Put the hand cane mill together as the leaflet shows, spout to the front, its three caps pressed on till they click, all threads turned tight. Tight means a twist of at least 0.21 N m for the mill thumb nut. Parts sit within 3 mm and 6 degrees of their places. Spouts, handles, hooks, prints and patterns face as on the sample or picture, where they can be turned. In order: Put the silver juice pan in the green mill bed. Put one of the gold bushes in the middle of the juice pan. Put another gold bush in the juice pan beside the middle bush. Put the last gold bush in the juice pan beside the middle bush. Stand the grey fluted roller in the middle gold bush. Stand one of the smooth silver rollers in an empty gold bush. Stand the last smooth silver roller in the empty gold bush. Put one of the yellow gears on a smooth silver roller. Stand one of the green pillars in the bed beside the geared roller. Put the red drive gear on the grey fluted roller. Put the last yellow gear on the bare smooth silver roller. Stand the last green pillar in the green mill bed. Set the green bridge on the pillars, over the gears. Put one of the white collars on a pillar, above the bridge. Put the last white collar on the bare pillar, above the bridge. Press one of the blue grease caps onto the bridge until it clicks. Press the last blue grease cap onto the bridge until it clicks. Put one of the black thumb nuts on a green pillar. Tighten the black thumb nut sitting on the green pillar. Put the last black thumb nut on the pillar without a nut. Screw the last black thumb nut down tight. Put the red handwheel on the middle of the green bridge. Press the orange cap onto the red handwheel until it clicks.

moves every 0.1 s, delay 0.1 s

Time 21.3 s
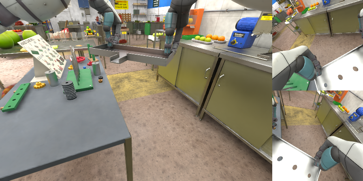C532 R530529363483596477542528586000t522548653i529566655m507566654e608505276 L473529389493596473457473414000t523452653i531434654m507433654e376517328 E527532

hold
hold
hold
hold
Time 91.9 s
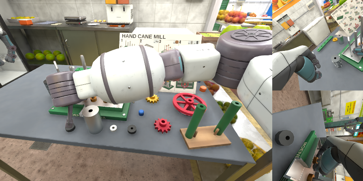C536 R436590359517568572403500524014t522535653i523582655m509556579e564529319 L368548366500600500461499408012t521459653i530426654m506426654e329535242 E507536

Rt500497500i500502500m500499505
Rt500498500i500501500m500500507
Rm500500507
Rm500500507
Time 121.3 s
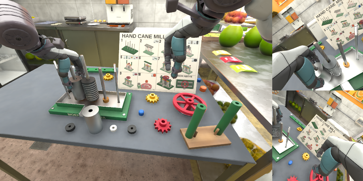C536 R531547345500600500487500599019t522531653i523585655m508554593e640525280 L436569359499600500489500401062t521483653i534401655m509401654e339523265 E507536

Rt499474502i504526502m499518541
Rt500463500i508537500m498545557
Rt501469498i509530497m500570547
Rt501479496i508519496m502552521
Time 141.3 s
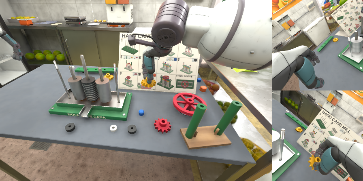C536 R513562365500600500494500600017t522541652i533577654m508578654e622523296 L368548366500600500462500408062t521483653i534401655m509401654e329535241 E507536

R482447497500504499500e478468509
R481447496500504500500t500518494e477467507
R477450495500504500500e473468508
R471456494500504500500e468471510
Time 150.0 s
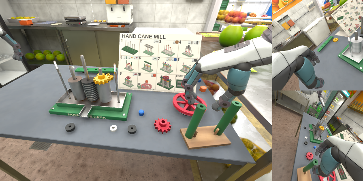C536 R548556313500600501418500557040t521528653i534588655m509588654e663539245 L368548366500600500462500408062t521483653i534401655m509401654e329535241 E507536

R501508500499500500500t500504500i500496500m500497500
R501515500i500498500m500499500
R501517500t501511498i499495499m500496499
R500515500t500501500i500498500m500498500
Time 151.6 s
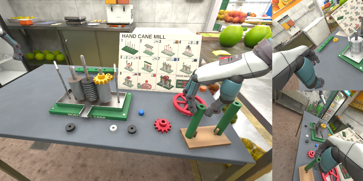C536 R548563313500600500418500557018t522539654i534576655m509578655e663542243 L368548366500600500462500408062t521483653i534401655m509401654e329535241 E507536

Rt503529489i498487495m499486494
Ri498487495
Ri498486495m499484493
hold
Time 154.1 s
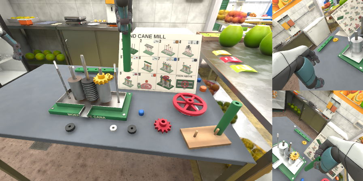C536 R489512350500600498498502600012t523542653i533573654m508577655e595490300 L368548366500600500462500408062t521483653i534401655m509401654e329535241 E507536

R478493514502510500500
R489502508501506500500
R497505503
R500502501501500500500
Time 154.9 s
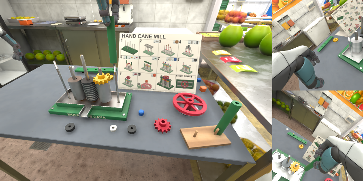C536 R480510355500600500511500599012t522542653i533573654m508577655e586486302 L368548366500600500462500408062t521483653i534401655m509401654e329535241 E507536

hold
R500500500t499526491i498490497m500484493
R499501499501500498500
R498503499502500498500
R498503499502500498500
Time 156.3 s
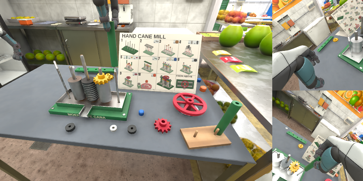C536 R480514355503600502511498599013t522542653i533573654m508578655e585487303 L368548366500600500462500408062t521483653i534401655m509401654e329535241 E507536

R500517499
R500525500e503510504
R500529501e504511504
R500532500e505514505
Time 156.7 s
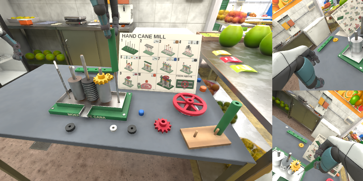C536 R480522355503600502511498599013t522542653i533572654m508578655e587492304 L368548366500600500462500408062t521483653i534401655m509401654e329535241 E508536

R500532500e505515505
R500532500e504515505
R500532500e505516505
R500532499t499526490m500483492e504516505
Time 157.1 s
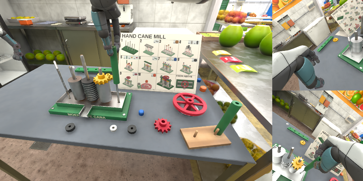C536 R480536355503600502511498599013t522542653i533572654m508578655e589498307 L368548366500600500462500408062t521483653i534401655m509401654e329535241 E508536

R501532500e503516505
R500532500e502516505
R500531500e502514504
R500528499
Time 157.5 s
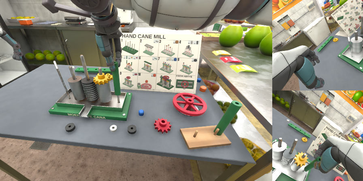C536 R480550355503600502511498599013t521542653i533572654m509578655e590505309 L368548366500600500462500408062t521483653i534401655m509401654e329535241 E508536

R500521499
R500514500
R500507500
hold
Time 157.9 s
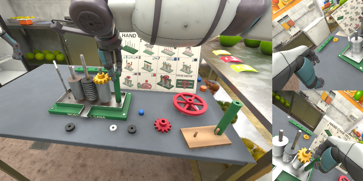C536 R480559354503600502511498599013t521542653i533572654m509578655e590509310 L368548366500600501462500408062t521483653i534401655m509401654e329535241 E508536

R500500500
hold
hold
Rt499513496i499495498m500491496
Rt500501500i500499500m500499500
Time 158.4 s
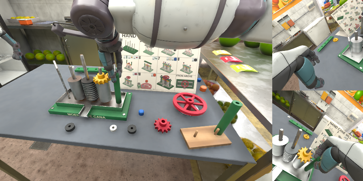C536 R480559354503600502511498599013t521542653i533572654m509578655e590509310 L368548366500600500462500408062t521483653i534401655m509401654e329535241 E507536

Rt500499500i500501500m500501500
hold
Rt500500499i500501500m500501500
Rt500500499i500502500
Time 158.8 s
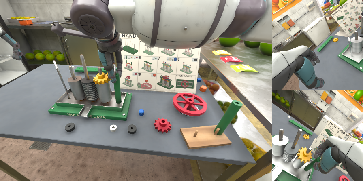C536 R480559354503600502511498599017t521539653i534574654m509580655e590509310 L368548366500600500462500408062t521483653i534401655m509401654e329535241 E507536

Rt500496500i500506500m500504500
Rt500493500i499509500m500506499
Rt500493500i500508500
Rt500497500i500504500m500501499
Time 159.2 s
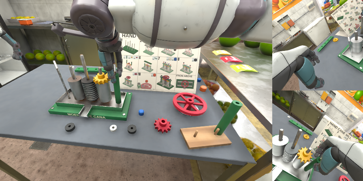C536 R480559354503600502511498599030t521534653i533582654m509585655e590509310 L368548366500600500462500408062t521483653i534401655m509401654e329535241 E507536

Rm500498500
hold
hold
hold
R500492500t500496500i500504501m500504500
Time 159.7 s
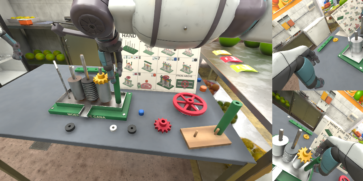C536 R480559354503600502511498599030t521533653i534583654m509583655e590509310 L368548366500600500462500408062t521483653i534401655m509401654e329535241 E507536

R500483499500501500500t500493500i500507501m500506500
R500471499i500506500e497484496
R502463499500502500500e498477493
R511462493500504501500
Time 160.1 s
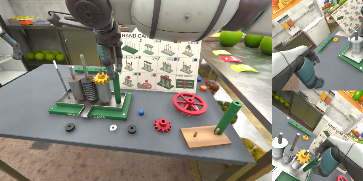C536 R480550354503600502512498599042t521527653i534589655m509589655e589502308 L368548366500600500462500408062t521483653i534401655m509401654e329535241 E508536

R523471485500506501500
R534488479500506500500
R539505477499505500500e534503486
R537522478499505500500e533508487
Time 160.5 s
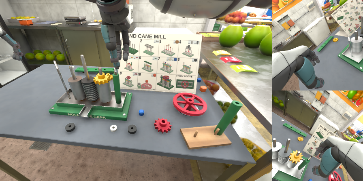C536 R491541347502600502520498598043t521526653i534590654m509589655e600500303 L368548366500600501462501408062t521483653i534401655m509401654e329535241 E507536

R533532480499505500500
R529538482499505500500
R528539483499505500500
R528539483499505500500e525520491
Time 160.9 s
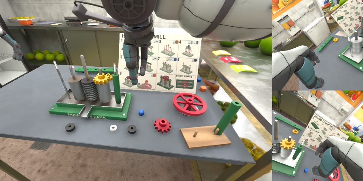C536 R505555339501600502527498596043t521526653i534590654m509589655e613508298 L368548366500600501462501408062t521483653i534401655m509401654e329535241 E507536

R528539482499505500500e523519490
R528539482499505500500e523520490
R527539483499505500500e522521489
R525535484500505500500e520519489
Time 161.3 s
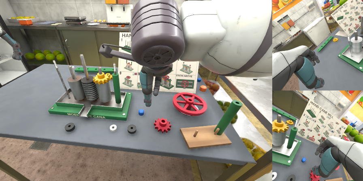C536 R517571331500600501535499594043t521526653i534590654m509589655e623517294 L368548366500600501462501408062t521483653i534401655m509401654e329534241 E507536

R523532485499504500500e519519489
R517523489499503500500e515514491
R511515493500502500500e509509494
R505508497
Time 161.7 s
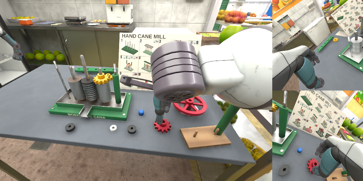C536 R525584325500600500540500592043t521526653i534590654m509589655e630523290 L368548366500600501462501408062t521483653i534401655m509401654e329535241 E508536

hold
hold
hold
hold
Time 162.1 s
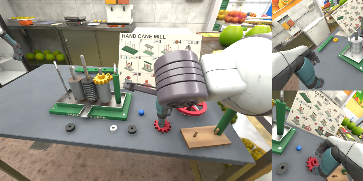C536 R526585325500600500540500592043t521526653i534590654m509589655e630524290 L368548366500600500462500408062t521483653i534401655m509401654e329535241 E507536

R500507500t500504500i500497500m500497500
R500515500499500500500i500499500m500498499
R500518500t501513498i499495499m500494498
R500515501t500501500i500499500m500498500
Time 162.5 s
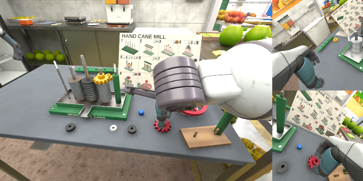C536 R526590325500600500540500592035t521531653i533587654m509586654e630527290 L368548366500600500462500408062t521483653i534401655m509401654e329535241 E507536

R500509500t501505499i500498500m500498500
Rt501511497i500494499m500494498
Rt500497500i500499500m500501500
Rt499494501
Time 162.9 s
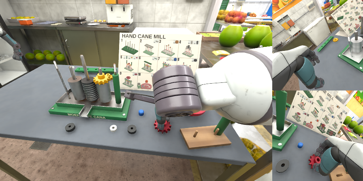C536 R526592325500600500540500592023t522539651i533582654m509582653e630529290 L368548366500600501462500408062t521483653i534401655m509401654e329535241 E507536

Rt499492502i500502501
Rt500496501i500497501
Ri500493501
Ri500490500
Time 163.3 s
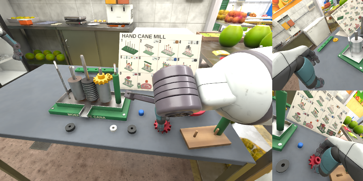C536 R526592325500600500540500592032t521531653i533582655m509586654e630529290 L368548366500600500462500408062t521483653i534401655m509401654e329535241 E507536

Rt500501500i500498499
Rt501510498i500497498m500496499
Rt502519496i499495498m500492498
Rt502523494i499491497m500489497
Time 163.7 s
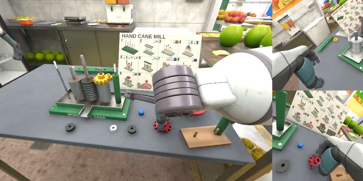C536 R526592325500600500540500592021t522539652i533577654m509582653e630529290 L368548366500600500462500408062t521483653i534401655m509401654e329535241 E507536

Rt501514496i499494498m500494498
Rt500510498i499493498m500495499
hold
hold
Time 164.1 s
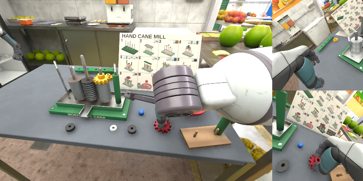C536 R526592325500600500540500592018t522540652i533576654m509581653e630529290 L368548366500600500462500408062t521483653i534401655m509401654e329535241 E507536

Rt501511497i499492498m500494498
hold
hold
R500492500e500492499
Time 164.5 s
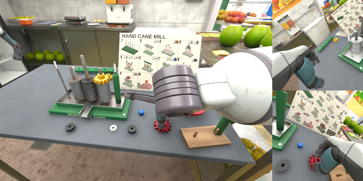C536 R526592325500600500540500592017t522540652i534576654m509580653e630529290 L368548366500600500462500408062t521483653i534401655m509401654e329535241 E507536

R499483501500499500500e499485498
R492470504500498500500t502514496i499492498m499493498
R484461507500498500500t502516495i498491497m499492497
R477456509500497500500t502518494i498490497m500491497
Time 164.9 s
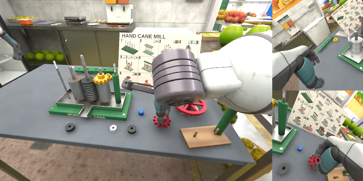C536 R523581327500600500538500592017t522540652i534576654m508580653e627521291 L368548366500600501462500408062t521483653i534401655m509401654e329535241 E508536

R473456512500496500500t502519494i498489497m500491497e478474512
R472456512500496500500t502520494e475472511
R472456512500496500500m499490497e475473510
R473456512500496500500e477477509
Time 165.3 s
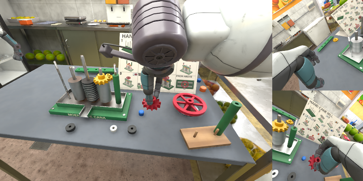C536 R511562332500600499533501595017t522541652i534576655m509580654e617510296 L368548366500600500462500408062t521483653i534401655m509401654e329535241 E507536

R473455512501496500500e476477508
R473456512501496500500e474476507
R472457512500496500500e474476506
R471457512500496500500e473478506
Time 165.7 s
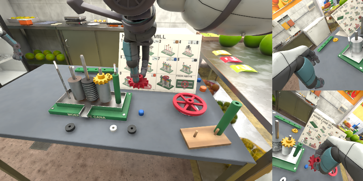C536 R499543337500600499527501596016t522541652i534576655m508580654e606500299 L368548366500600500462500408062t521483653i534401655m509401654e329535241 E508536

R469459513501496501500e470479506
R465466515501496501500e467483508
R460473517500496500500e461485510
R455484520500496500500e458491512
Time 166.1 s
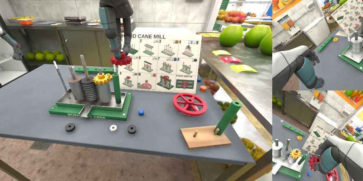C536 R484528344500600499521501598016t522541652i534576655m508580654e591492303 L368548366500600500462500408062t521483653i534401655m509401654e329535241 E508536

R452492521501496501500e457495512
R452497521501496501500e458498511
R453499520501496500500e456499510
R455500519501496500500e458500508
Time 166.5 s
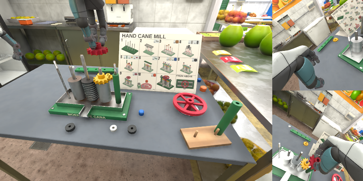C536 R463526352501600499515501599016t522541652i534576655m508580654e571491308 L368548366500600500462500408062t521483653i534401655m509401654e329535241 E507536

R460501517501497501500e465502506
R473505512501498501500e477503504
R487509506
R497507502
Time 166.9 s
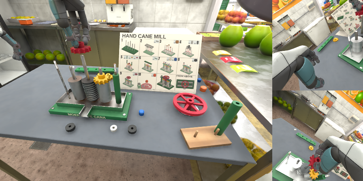C536 R451528358501600499512501599016t522541652i534576655m508580654e560492310 L368548366500600500462500408062t521483653i534401655m509401654e330535241 E507536

hold
hold
hold
hold
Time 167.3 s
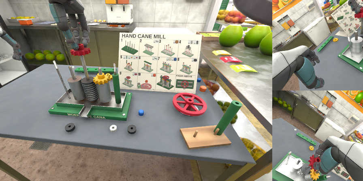C536 R450529358500600499512501599016t522541652i534576655m508580654e560492310 L368548366500600500462500408062t521483653i534401655m509401654e329535241 E508536

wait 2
R500500500
R499501500500502500500
R499502500500504500500
R499502500
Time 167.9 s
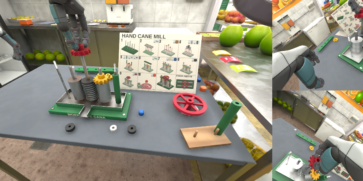C536 R450530358500600499514501599016t522541652i534576655m508580654e559492310 L368548366500600500462500408062t521483653i534401655m509401654e329535241 E508536

R500502500
R501503500500501500500
R501503500
R500503500
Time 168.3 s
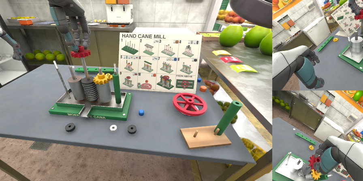C536 R450531358500600499516501599016t522541652i534576655m508580654e559493311 L368548366500600500462500408062t521483653i534401655m509401654e329535241 E507536

R500502500
hold
hold
hold
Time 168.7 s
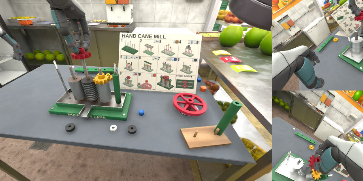C536 R450533358500600499516501599016t522541652i534576655m508580654e559494311 L368548366500600500462500408062t521483653i534401655m509401654e329535241 E507536

R500507500
R500517500
R500526500
R500530500e503511504
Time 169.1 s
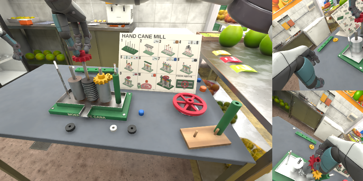C536 R450537358500600499516501599016t522541652i534575655m508579654e559497312 L368548366500600501462500408062t521483653i534401655m509401654e329535241 E507536

R500532500
R500530500
R500528500
R500522500
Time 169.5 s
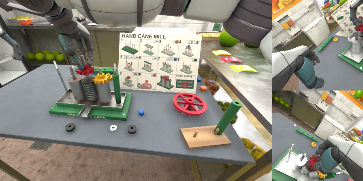C536 R450551358500600499516501599016t522541652i534575655m508579654e560503315 L368548366500600501462500408062t521483653i534401655m509401654e329535241 E507536

R500515500
R500508500
R500502500
hold
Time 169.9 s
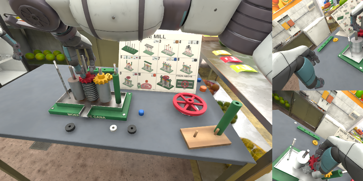C536 R450557358500600499516501599016t522541652i534575655m508579654e561506315 L368548366500600500462500408062t521483653i534401655m509401654e329535241 E507536

hold
R500500500t502510497i499494498m500495498
Rt500501500i500499500m500499500
R500499500t500499500i500501500m500501500
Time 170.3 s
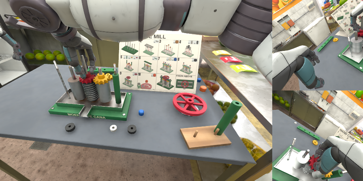C536 R450557358500600500516500599018t522539653i534575655m508579654e561506315 L368548366500600500462500408062t521483653i534401655m509401654e329535241 E507536

hold
Rt500500499i500501500m500501500
Ri500501500m500501500
Rt500496500i500505500m500505500
Rt500494501i500508500m500506500
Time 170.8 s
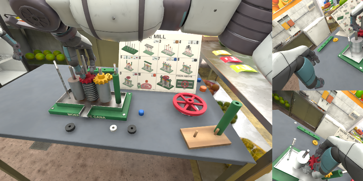C536 R450557358500600499516501599023t522537652i534578655m508582654e561506315 L368548366500600500462500408062t521483653i534401655m509401654e329535241 E507536

Ri500506500m501504500
Rm501500500
Rt500499500m501498500
Rm500498500
hold
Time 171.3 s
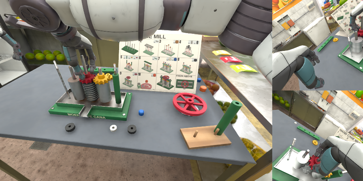C536 R450557358500600499516501599031t522532653i534584655m509584654e561506315 L368548366500600500462500408062t521483653i534401655m509401654e329535241 E507536

Rm500499500
hold
R500496500e499493498 L504501502500501500500t500496500i500504500m500503500
R501488500 L510504506500503500500t500495500i500505500m500505500
R509479498501499500500 L519509512500506500500t500495500i500505500m500505500
R522474496500497500500 L530513518500508500500t500496500i500505500m500505500
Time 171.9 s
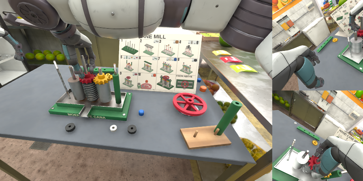C536 R451554358500600500516500599031t522532653i534584655m509584654e562503314 L371550368500600500459500409055t522480653i534405655m509404654e330533244 E508536

R533470496500496500500 L538515523500510500500t500496500i500505500m500505500
R540469495500496500500e542487488 L543517525500511500500t500496500
R544471493500496500500e544488486 L543518526500512500500t500500499i499500500m500501500
R545474492500495500500e546493485 L542519526500512500500t500493499i499504499m500504499
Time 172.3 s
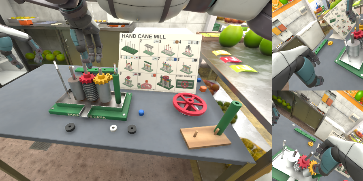C536 R465541356500600500511500599031t522532653i534584655m509584654e579498309 L387556378500600500445500416045t522476653i534410655m509409654e334528256 E508536

R547479493500495500500e548498484 L542519526501512500500t500499500i500501500m500501500
R549485493499495500500e549501482 L543518526501512500500t500496500i500502500m500502500
R551491492499495500500e550505480 L543518526500512500500t500501501i500498501m500499501
R552498492499495500500e550510479 L543518525500512500500
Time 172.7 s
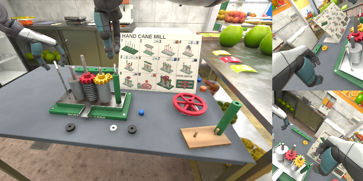C536 R486533352500600501503499600031t522532653i534584655m509584654e601498302 L405564389500600500431500428041t522473653i534412654m509411654e343523272 E507536

R552504492499495500500e550515478 L542519525500511500500i500499500m500499500e524500536
R551509492500496500500e549516475 L542518526501511499500
R549516492500496500500e547521474 L542519526500512499500
R547520493499495499500e546524473 L542518526500512500500
